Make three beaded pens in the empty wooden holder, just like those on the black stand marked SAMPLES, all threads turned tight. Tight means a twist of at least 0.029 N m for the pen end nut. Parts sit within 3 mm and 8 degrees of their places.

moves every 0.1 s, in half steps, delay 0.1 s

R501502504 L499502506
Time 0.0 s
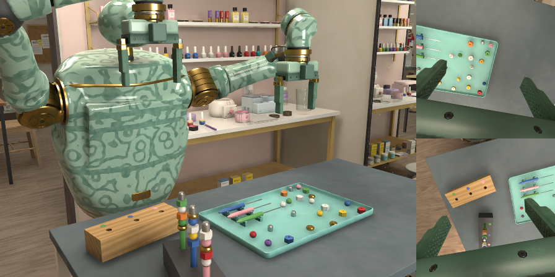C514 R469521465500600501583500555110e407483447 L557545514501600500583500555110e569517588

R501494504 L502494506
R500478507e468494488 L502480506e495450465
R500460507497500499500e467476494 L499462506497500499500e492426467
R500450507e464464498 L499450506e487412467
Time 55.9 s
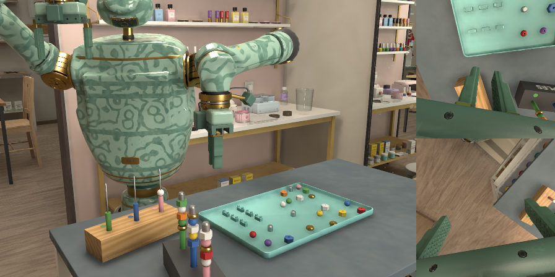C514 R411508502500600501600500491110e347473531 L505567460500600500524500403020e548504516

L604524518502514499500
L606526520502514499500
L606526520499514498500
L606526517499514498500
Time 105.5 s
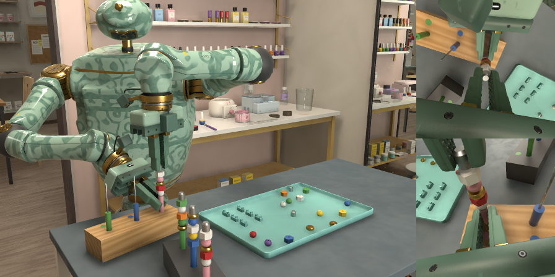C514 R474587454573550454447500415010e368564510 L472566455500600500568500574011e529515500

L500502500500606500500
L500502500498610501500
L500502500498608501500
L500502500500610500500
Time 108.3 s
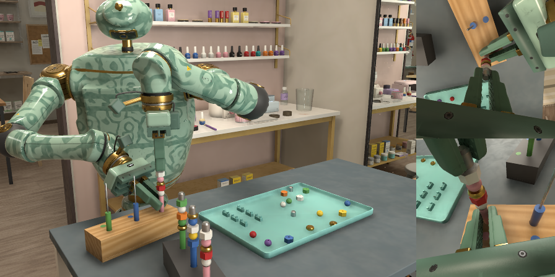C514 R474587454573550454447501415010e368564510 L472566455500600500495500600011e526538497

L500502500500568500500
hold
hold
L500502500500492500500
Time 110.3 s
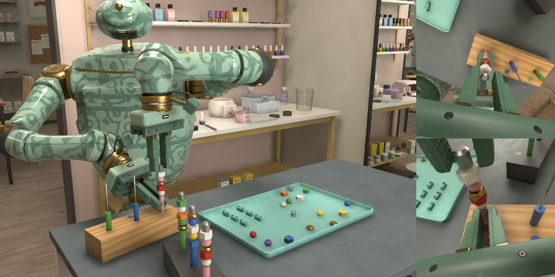C514 R474587454573550454447500415010e368564510 L472566455500600500443500418021e529517500

L498502501500386500500
L499500503500386500500
L499500503500386500500
L498502501500386500500
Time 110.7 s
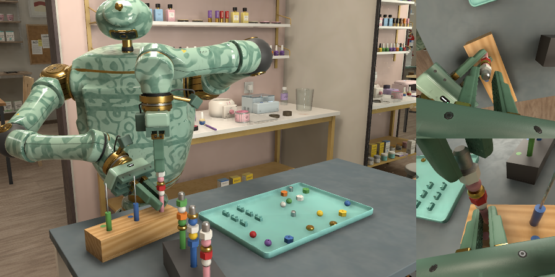C514 R474587454573550454447500415010e368564510 L472566455500600500522499402021e528510501

L500502500502386499500
L501500502502388499500
L499500503500386500500
L499502503499386498500e494476509
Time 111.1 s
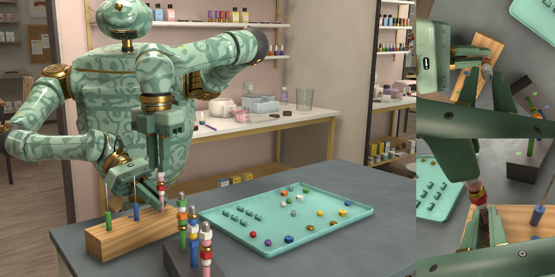C514 R474587454573550454447500415010e368564510 L472566455500600500587500450021e526504503

L498502501499386498500e497492502
L500502500500394500500e499500498
L500502500500432500500
L501502502500472500500
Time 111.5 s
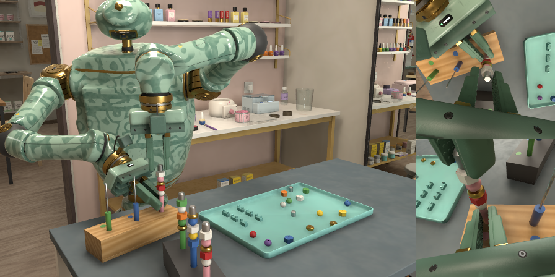C514 R474587454573550454447500415010e368564510 L472566454500600500597500524021e525502503

hold
hold
L499500503500502500479
hold
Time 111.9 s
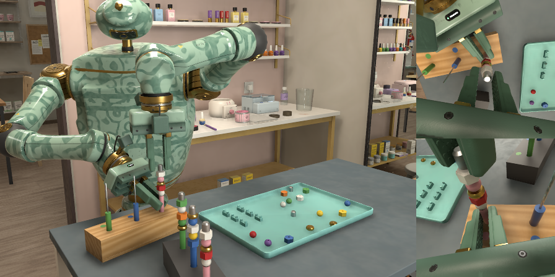C514 R474587454573550454447500415010e368564510 L472566455500600500596500529021e525501503

hold
L500502500
L500502500500508500500
L500502500500546500500
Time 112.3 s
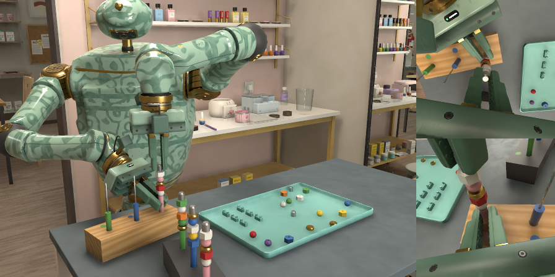C514 R474587454573550454447501415010e368564510 L472566455500600500596500528011e525501503

L500502500498588501500
L500502500499610503500
L500502500501614502500
L500502500500614500500
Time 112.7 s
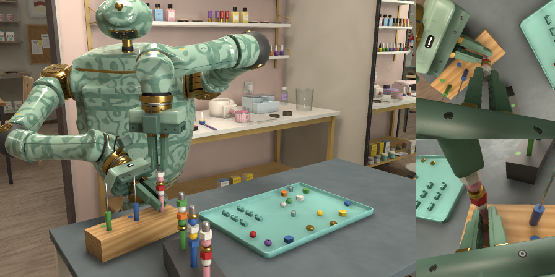C514 R474587454573550454447501415010e368564510 L472566455500600500594500467011e527506502

L500502500498614501500
L500502500499616503500
L500502500501616502500
L497502499500616500500
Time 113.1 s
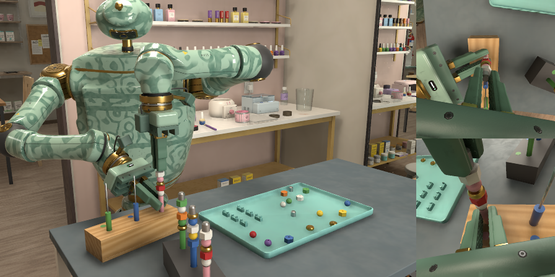C514 R474587454573550454447501415010e368564510 L472566455500600500539500408011e529514500

L497502499498616501500
L498502501498616501500
L501502502498614501500
L498502501501614502500
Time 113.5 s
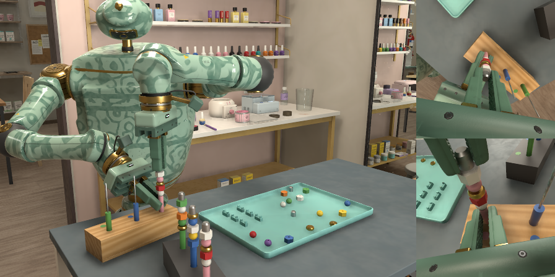C514 R474587454573550454447501415010e368564510 L472566455501600500458500409011e529521499

L498502501501614502500
L498502501500618500500
L501502502498618501500
L501502502501614502500
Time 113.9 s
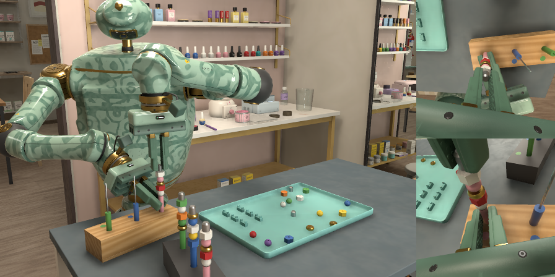C514 R474587454573550454447501415010e368564510 L472566455501600500405501469011e528528498

L501502502501616502500
L500502500500614500500
L500502500500614500500e496506498
L501502502500616500500e499496498
